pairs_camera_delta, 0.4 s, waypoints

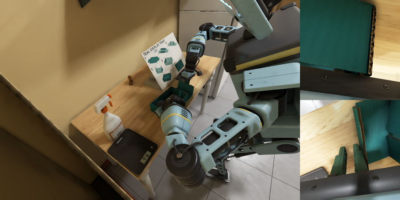R 261 -98 973, -3 82 57, -70 39 -60, 15. L 41 70 835, -40 26 88, -67 58 -47, 10. Base. Camera 658, -12 -71 -69

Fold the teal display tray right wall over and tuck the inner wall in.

R: position x=-25 y=-13 z=-40 rotation rx=-0.5 ry=-0.3 rz=+0.4 grip=+15 | L: position x=+0 y=+6 z=+8 rotation rx=+0.5 ry=-1.2 rz=+0.2 grip=-3 | base forward=+0 left=+0 turn_left=+0.0
